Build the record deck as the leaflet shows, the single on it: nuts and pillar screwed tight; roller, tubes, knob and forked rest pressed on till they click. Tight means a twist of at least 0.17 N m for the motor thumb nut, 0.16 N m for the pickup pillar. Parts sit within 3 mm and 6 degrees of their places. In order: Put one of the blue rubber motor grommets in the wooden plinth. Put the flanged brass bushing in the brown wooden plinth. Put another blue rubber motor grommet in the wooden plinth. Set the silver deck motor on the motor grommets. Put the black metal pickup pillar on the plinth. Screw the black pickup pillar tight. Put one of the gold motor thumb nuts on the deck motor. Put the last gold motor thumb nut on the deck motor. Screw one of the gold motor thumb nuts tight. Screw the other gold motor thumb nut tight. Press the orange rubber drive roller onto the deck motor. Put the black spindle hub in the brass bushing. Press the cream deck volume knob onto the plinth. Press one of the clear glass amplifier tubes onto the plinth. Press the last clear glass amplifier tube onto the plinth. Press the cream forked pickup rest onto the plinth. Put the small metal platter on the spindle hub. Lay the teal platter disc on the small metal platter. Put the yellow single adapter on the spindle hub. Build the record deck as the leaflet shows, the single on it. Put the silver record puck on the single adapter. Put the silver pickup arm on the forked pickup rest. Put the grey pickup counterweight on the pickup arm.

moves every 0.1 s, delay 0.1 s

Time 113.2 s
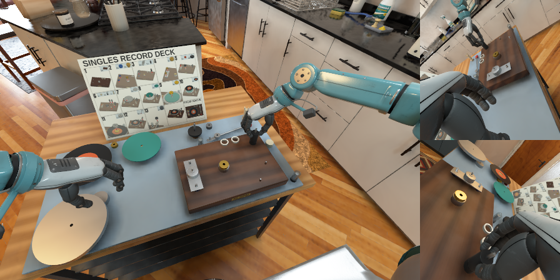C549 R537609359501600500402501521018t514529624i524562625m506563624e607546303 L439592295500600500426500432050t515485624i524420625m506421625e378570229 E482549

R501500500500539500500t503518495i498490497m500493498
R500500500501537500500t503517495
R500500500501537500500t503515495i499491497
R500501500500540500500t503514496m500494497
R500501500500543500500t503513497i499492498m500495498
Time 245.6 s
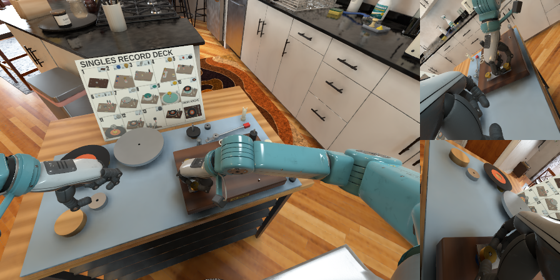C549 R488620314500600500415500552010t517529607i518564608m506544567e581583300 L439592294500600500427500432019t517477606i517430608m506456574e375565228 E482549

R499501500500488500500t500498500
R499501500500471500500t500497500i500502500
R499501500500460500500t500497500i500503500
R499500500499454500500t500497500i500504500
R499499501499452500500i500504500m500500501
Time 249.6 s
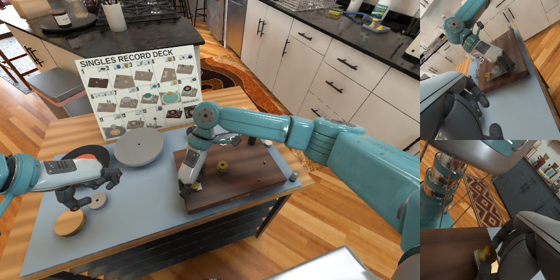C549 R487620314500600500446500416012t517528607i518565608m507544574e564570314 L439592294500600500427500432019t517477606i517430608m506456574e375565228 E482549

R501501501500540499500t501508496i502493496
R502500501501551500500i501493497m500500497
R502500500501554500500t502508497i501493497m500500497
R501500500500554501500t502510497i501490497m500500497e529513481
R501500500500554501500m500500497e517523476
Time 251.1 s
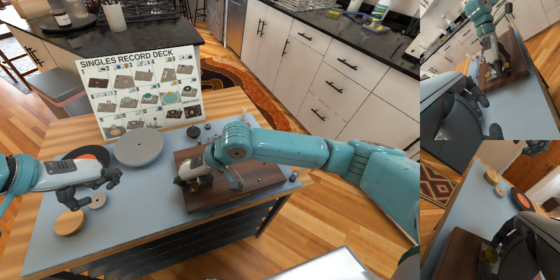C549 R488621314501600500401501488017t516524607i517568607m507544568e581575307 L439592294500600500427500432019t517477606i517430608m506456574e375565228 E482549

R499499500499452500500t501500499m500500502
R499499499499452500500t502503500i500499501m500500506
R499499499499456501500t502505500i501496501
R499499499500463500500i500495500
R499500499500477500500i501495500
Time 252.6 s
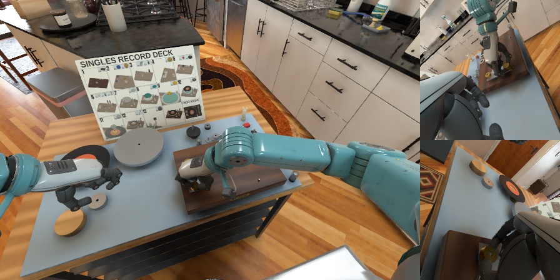C549 R488620314501600500409501542009t517530606i518563608m507544568e582580302 L439592294500600500427500432019t517477606i517430608m506456574e375565228 E482549

R500500500500516501500t500500499i500500499m500500502
R499500500500493500500t500499499i500501499
R499501500500475500500t500498500i500502499
R499501500499463500500t500497500i500503500
R499501500499456499500t500496500i500504500e499480517
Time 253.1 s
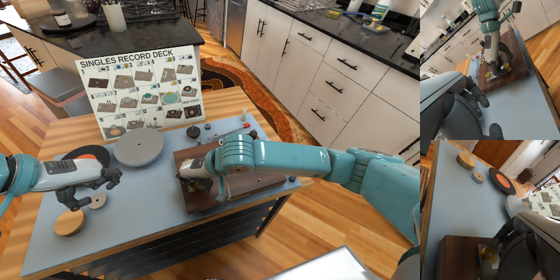C549 R488621314500600500403500524013t517527606i518566607m507544570e583578304 L439592294500600500427500432019t517477606i517430608m506456574e375565228 E482549

R499500501500453500500
R499499500499452500500
R499499500499452500500
R498500499499452501500t500502500i500499500m500500505
R499499499499456501500t500505500i500496500
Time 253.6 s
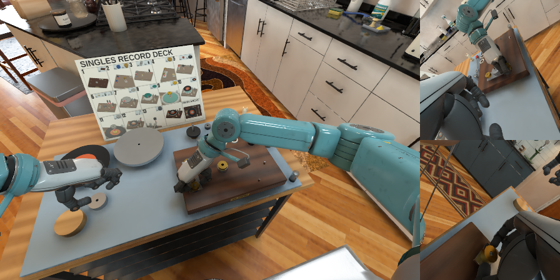C549 R487621314500600500419500441017t517524606i518568607m507544571e573571312 L439592294500600500427500432019t517477606i517430608m506456574e375565228 E482549

R499499499500461500500
R500500499500475500500t500504500i500496500
R500500500500492500500t500501500i500496500
R500500500501515499500t500501499i500498499m500500499
R500501501501537499500t500505497i501495497m500500497
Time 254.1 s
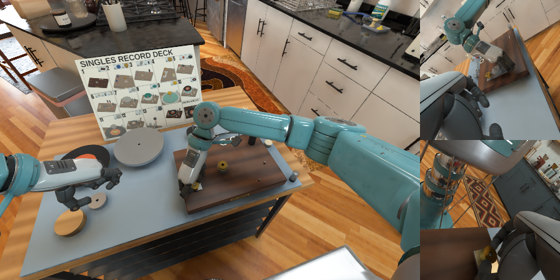C549 R487620314500600500439500420011t517528606i518564607m507544574e566570314 L439592294500600500427500432019t517477606i517430608m506456574e375565228 E482549

R501501501500550500500t501509496i502492496
R502500501500554500500m500500497
R501500500500554500500t501510496i501490496m500500497e530513481
R501501499500553501500i501489496m500500497e520522477
R501501499501553501500m500500497
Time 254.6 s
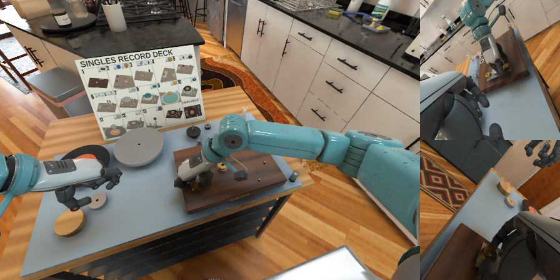C549 R488620314501600500400501503010t518529606i518564607m507544569e582576305 L439592294500600500427500432019t517477606i517430608m506456574e375565228 E482549

R501501499501551500500m500500497
R500500499500537501500
R500500500500517501500m500500497
hold
Rt501509496i502490495m500500497
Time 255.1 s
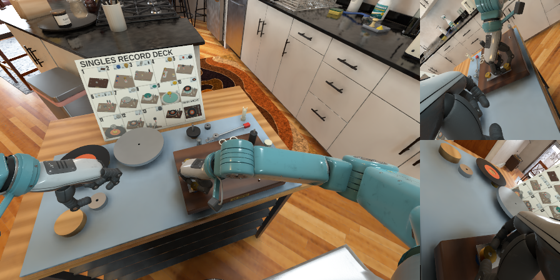C549 R488620314500600500415500553009t518529606i518563608m507544565e581584299 L439592294500600500427500432019t517477606i517430608m506456574e375565228 E482549

Rt501508497i502491496
R499501499500501500500t500504498i501496498m500501500
Rt500499500i499500500m500500502
R499501499500491499500i500501500
R499501500500476499500t500498500i500502500
R499501501499464500500t500497500i500503500
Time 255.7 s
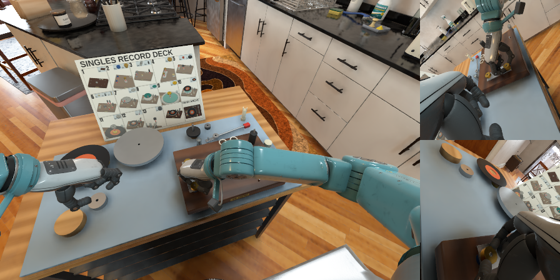C549 R488620314500600500411500545011t517528607i518564608m507544565e582581301 L439592294500600500427500432019t517477606i517430608m506456574e375565228 E482549

R499501501499457500500t499495501i499504500
R500500501500453500500t499495501i499504500
R500500500500452500500t500498500
R499500500499452500500t500500499i499502500
R499500500499452500500t500502499i500500501m500499505
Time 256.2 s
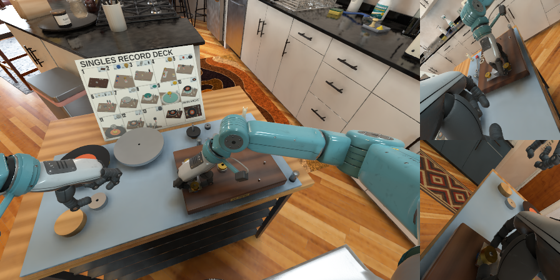C549 R488621314500600501406501466019t517523607i517569607m507544565e577572310 L439592294500600500427500432019t517477606i517430608m506456574e375565228 E482549

R499500499499456500500t500506499i500496500m500499509
R499499499499461500500i501495500
R499499499500474500500i501495500
Ri500496500
R501501500501512500500t500500499i500497499
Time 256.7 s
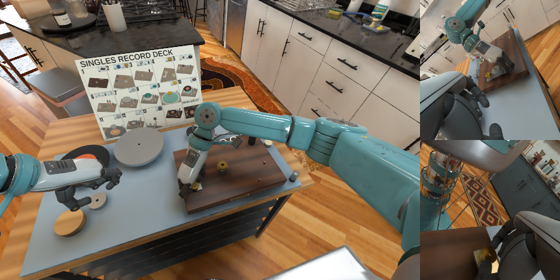C549 R487620314500600500445500416011t517528606i518565608m507543574e564570314 L439592294500600500427500432019t517477606i517430608m506456574e375565228 E482549

R501501501501535500500t500506497i501493496m500500497
R501501501500549500500t501511495i502489493
R502500501500554500500t502512496i502489494m500500497
R501501500500554500500t502513495i503486493m500500497e531511482
R501501500500554501500m500500497e520523476
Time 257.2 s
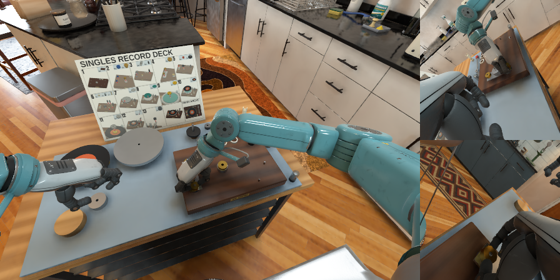C549 R487620314501600500404501472009t517529606i518564607m507543571e580573308 L439592294500600500427500432019t517477606i517430608m506456574e375565228 E482549

R501501499500553501500m500500497
R501501499500552501500t501512495i502487494m500500497
R500500499500540501500t500505498i500493497m500500499
R499501499500521501500t500500499i499500500m500500502
R499501499500498500500t500499500i500501500m500500502
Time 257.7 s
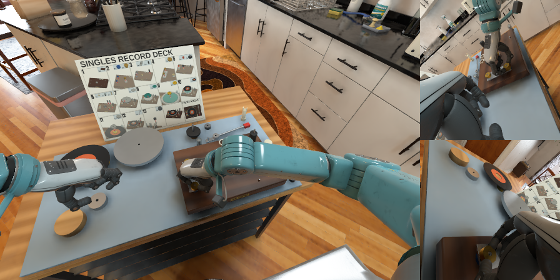C549 R488620314500600500415500553009t517529606i518564608m507543567e581585299 L439592294500600500427500432019t517477606i517430608m506456574e375565228 E482549

R499501500500478500500t500498500i500502500
R499501500500464500500t500497500i500503499
R499501500500457500500t500496501i500504499
R499500501500453500500t500497500
R499500501499452500500e483486517
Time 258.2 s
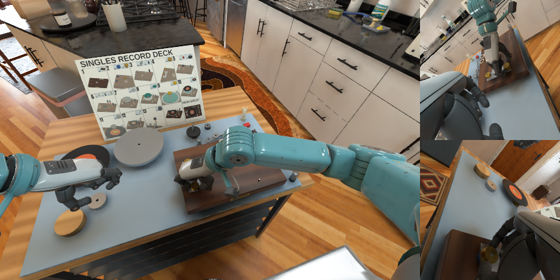C549 R488621314500600500400500502015t517525607i518568607m507543569e582575306 L439592294500600500427500432019t517477606i517430608m506456574e375565228 E482549

R498499500499452500500
R498499499499452500500t499501500i499501501m500500503
R499499499500455501500t500505500i499496501m500500506
R499500499500460501500
R500500500500472500500i500495500
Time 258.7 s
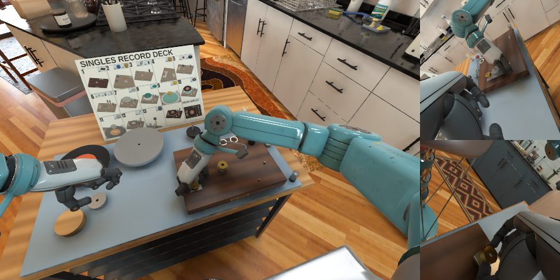C549 R487620314500600500433500426013t517527606i517567608m507543573e566572313 L439592294500600500427500432019t517477606i517430608m506456574e375565228 E482549

Rt500499499i500499499
R500500500500511499500t500504498i501494497m500500498
R500500501501533499500t501510496i502490495m500500497
R501501501501547500500t501513495i502489494m500500497
R502501501500554500500m500500497
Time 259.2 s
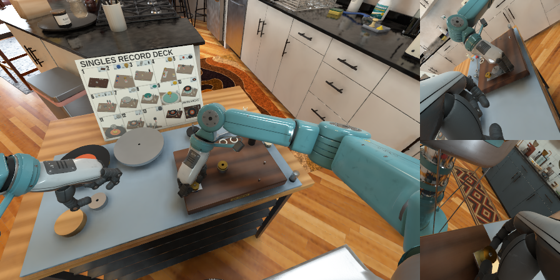C549 R487621314501600501423501436010t517529606i518564607m507543572e573573311 L439592294500600500427500432019t517477606i517430608m506456574e375565228 E482549

R502501500500555501500t501514494i502487494m500500497
R501501500500554501500m500500497
R501501499500552501500m500500497
R501501499500552500500
R500500499500541500500t500507497i501493497
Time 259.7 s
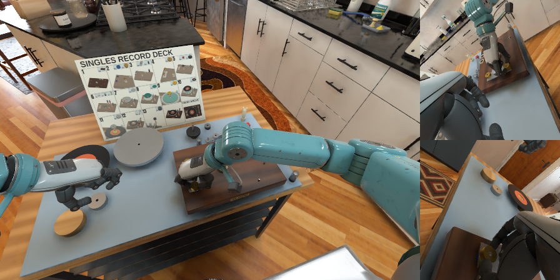C549 R488620314501600500404501528009t517530606i518564607m507543567e582580302 L439592294500600500427500432019t517477606i517430608m506456574e375565228 E482549

R500501500500523501500t501500500i500500499m500500501
R499501500500500500500t501499500i500501500
R499501500500480500500t501498500i500502500
R499501500500465500500t500497501i500502500m500500501
R499501500500457499500t500496501i500503500
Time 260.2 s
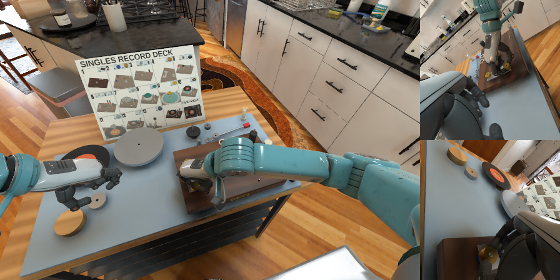C549 R488620314500600500407500536012t518528607i518566608m507543568e583579303 L439592294500600500427500432019t517477606i517430608m506456574e375565228 E482549

R499500501499454500500t499497499
R499500501499452500500t499498499i499503500
R499500500499452500500
R499500500499452500500
R499500499499455501500t501505500i501496500m500500506
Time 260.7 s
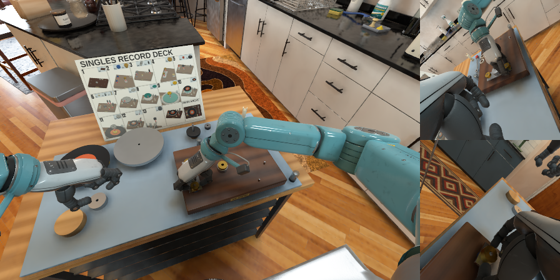C549 R488621314501600500412501453017t517524606i517569607m507543569e574571312 L439592294500600500427500432019t517477606i517430608m506456574e375565228 E482549

R499500499500459501500
R499500499500470500500i501495500
R499499500500486500500t500498500i499500500
R500500500500508500500t500503498i500496498m500501499
R501500501501531499500t500509496i501491496m500500497
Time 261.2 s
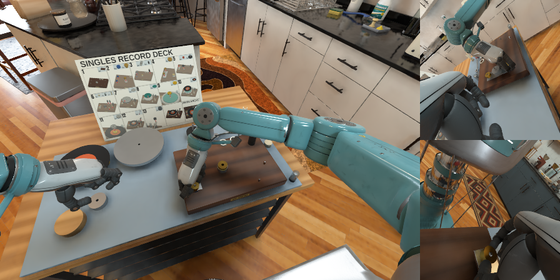C549 R487620314500600500446499416012t518527606i517565607m507543574e565570314 L439592294500600500427500432019t517477606i517430608m506456574e375565228 E482549

R501501501501547499500t501514495i502487494m500500497
R501500501500554500500m500500497
R501501500500555501500t502513495i503487495m500500497e534510482
R501501500500554501500i503487494m500500497e523520477
R501501499500553501500m500500497
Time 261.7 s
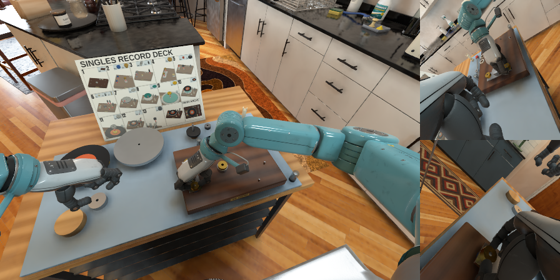C549 R488621315501600500401501488010t517529606i519564607m507543569e582575306 L439592294500600500427500432019t517477606i517430608m506456574e375565228 E482549

R501501499500552500500m500500497
R500501499501542501500
R500501499501523501500m500500497
Rt502512494i500488494m500500497
Rt502511495i500489494
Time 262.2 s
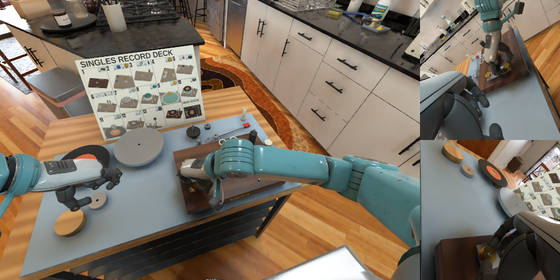C549 R488621315500600500415500553010t517529607i519564608m507544565e581584299 L439592294500600500427500432019t517477606i517430608m506456574e375565228 E482549

Ri501489495m500501498
Rt500506497i501494497m500501500
R499501500500502500500t500501500i501499500m500500501
R499501500500496500500t500499500i501501500
R499501500500481500500t499498500i500502500
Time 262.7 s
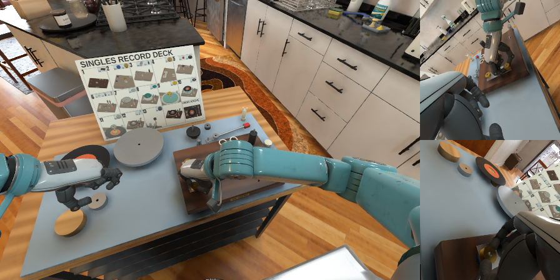C549 R488621314500600500414500552011t517529607i518564608m507544564e581584299 L439592294500600500427500432019t517477606i517430608m506456574e375565228 E482549

R499501500499467499500t500497500i500502500
R499501500499458499500t500497501i500503500
R499501500499453500500t500497500i500504500
R499500501499452501500
R499500501499452501500i499503500
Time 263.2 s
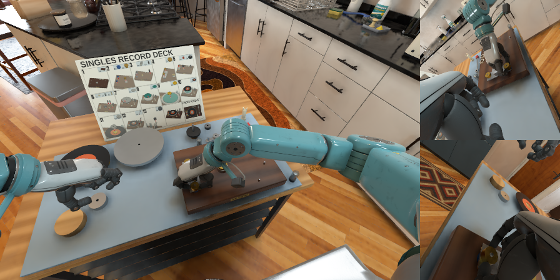C549 R488621314501600500402501479017t517524607i518568607m507544564e580573308 L439592294500600500427500432019t517477606i517430608m506456574e375565228 E482549

R499500500500452500500
R499500499500454500500t500505500i499496501m500500510
R499499499500459500500i500496501
R500499500500470500500i500496501
R500500500500485500500t500498500i500499500
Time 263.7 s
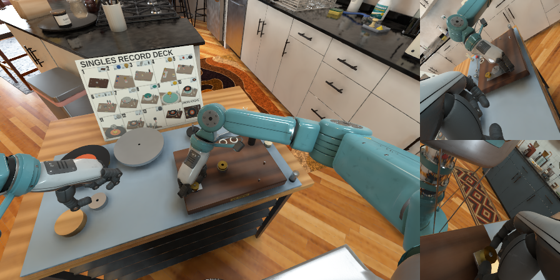C549 R487621314500600500444500417012t517528607i517566608m507544574e565570314 L439592294500600500427500432019t517477606i517430608m506456574e375565228 E482549

R500501500500505500500t500502498i501496498m500500499
R500501500500529500500t501507497i502491496m500500497
R501501501501546500500t501512495i502488494
R501500501501553500500t502512496i502489495m500500497
R501500501500554500500t502513495i502488494m500500497
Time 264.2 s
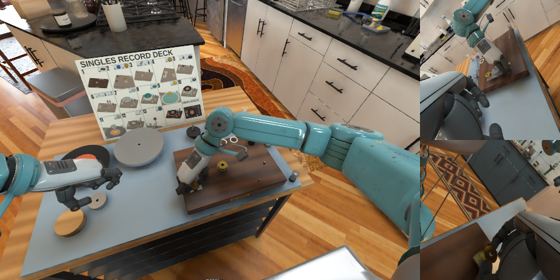C549 R487621314501600501409501458010t517529606i518564607m507544571e576572310 L439592294500600500427500432019t517477606i517430608m506456574e375565228 E482549

R501500500500554501500m500500497
R501500500500553501500m500500497
R501500499500552501500m500500497
R500500499501545501500t501507497i501492497m500500499
R500500500500527501500t501501499i500499499m500500501
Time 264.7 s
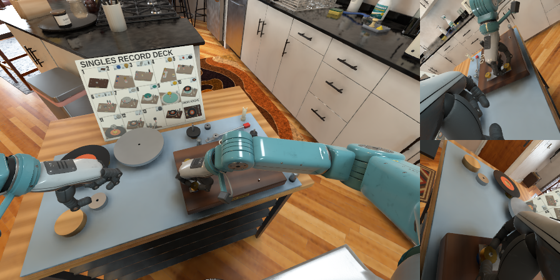C549 R488621314500600500412500547010t516529607i518564608m506544567e582581302 L439592294500600500427500432019t517477606i517430608m506456574e375565228 E482549

R500501500500504500500t501499499i500501499
R499501500500480500500t501498500i500502500
R498502500499462499500t500497500i500502499
R499502500499453499500t500497501i500502500
R499500501499449500500t500497500i500503500e492480518
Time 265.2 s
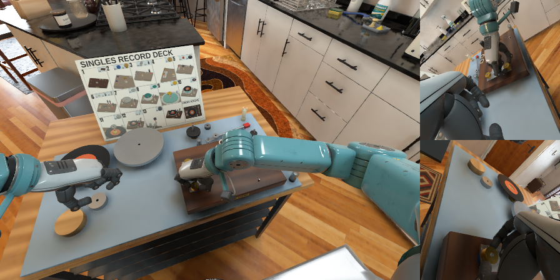C549 R488621314501600500400501509014t517526606i518566607m506544568e583575306 L439592294500600500427500432019t517477606i517430608m506456574e375565228 E482549

R499500501499447501500i499503501
R499500500499448501500t501504500i500498501m500499506
R499500500499452500500i500496501
R499500499499459500500
R499500500500476500500t500503500i500496501
